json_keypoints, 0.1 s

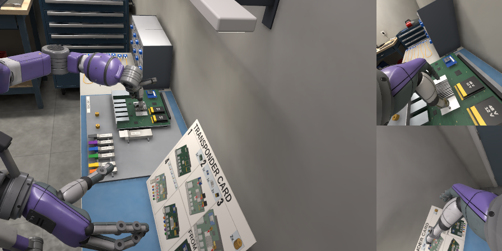R 421 -356 414, 86 43 -26, 35 -89 -30, 96, tips 15 -12 123, 21 106 124, 4 106 125, -13 107 122. L 566 415 68, 18 0 -98, -1 -100 -1, 40, tips 15 -8 125, 15 -83 125, 6 -44 74, -10 -40 66. Base. Camera 397 -669 815, 28 74 -61, 96 -26 11
{"right": {"points": [317.5, -407.4, 445.9, 401.0, -304.5, 431.8, 441.2, -407.4, 396.5], "thumb": [15.0, -12.0, 123.1], "index": [21.1, 105.7, 124.2], "middle": [3.9, 106.3, 125.3], "ring": [-12.5, 106.7, 121.6]}, "left": {"points": [544.6, 414.8, 185.8, 566.1, 385.2, 67.6, 566.6, 445.3, 67.9], "thumb": [15.0, -8.1, 124.8], "index": [14.9, -82.7, 125.4], "middle": [6.0, -43.6, 74.2], "ring": [-9.9, -40.2, 65.8]}, "base": [0.0, 0.0, 0.000]}

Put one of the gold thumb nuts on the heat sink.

{"right": {"points": [317.6, -407.4, 445.6, 401.1, -304.4, 431.4, 441.4, -407.3, 396.1]}, "left": {"points": [545.2, 416.0, 193.8, 566.7, 387.5, 75.6, 567.2, 445.6, 75.9], "thumb": [14.9, -10.8, 124.8], "index": [14.9, -82.9, 125.4], "middle": [6.0, -43.4, 74.5], "ring": [-9.9, -40.2, 65.5]}, "base": [0.0, 0.1, 0.000]}
